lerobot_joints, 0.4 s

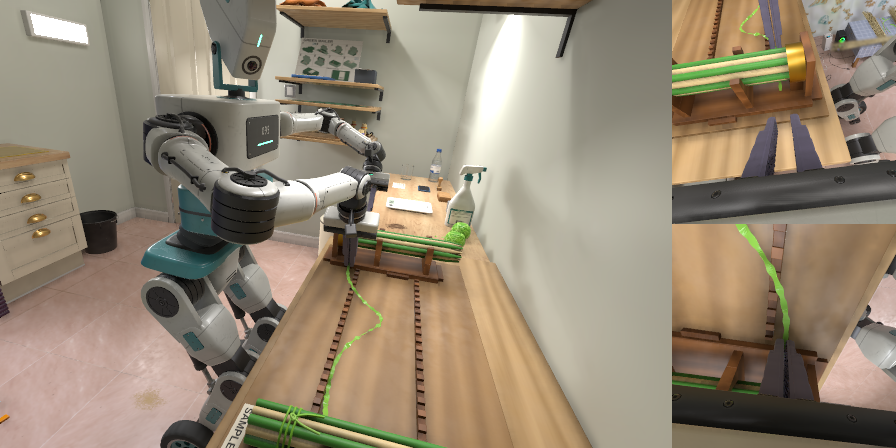R joints 81 39 -90 111 -91 67 -19, 412 -49 54, 0 37 -93, -100 1 0, 3. L joints 99 67 -112 109 -49 52 -69, 415 163 103, -1 -70 -72, -100 2 0, 20. Torso joints 306. Base. Camera 495 -810 467, -16 91 -38, 98 20 8
{"right_j1.pos": 80.9, "right_j2.pos": 39.4, "right_j3.pos": -89.7, "right_j4.pos": 111.0, "right_j5.pos": -91.5, "right_j6.pos": 67.0, "right_j7.pos": -19.3, "right_grip.pos": 2, "left_j1.pos": 98.9, "left_j2.pos": 67.1, "left_j3.pos": -112.4, "left_j4.pos": 108.9, "left_j5.pos": -48.7, "left_j6.pos": 52.0, "left_j7.pos": -69.5, "left_grip.pos": 16, "t1.pos": 305.9, "forward.pos": 0.0, "left.pos": 0.0, "turn_left.pos": 0.0}

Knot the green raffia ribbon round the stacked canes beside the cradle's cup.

{"right_j1.pos": 79.4, "right_j2.pos": 32.8, "right_j3.pos": -90.3, "right_j4.pos": 107.8, "right_j5.pos": -93.9, "right_j6.pos": 63.3, "right_j7.pos": -15.8, "right_grip.pos": 0, "left_j1.pos": 94.4, "left_j2.pos": 60.4, "left_j3.pos": -114.9, "left_j4.pos": 109.4, "left_j5.pos": -54.3, "left_j6.pos": 43.0, "left_j7.pos": -65.4, "left_grip.pos": 16, "t1.pos": 307.1, "forward.pos": -0.1, "left.pos": 0.0, "turn_left.pos": 0.0}
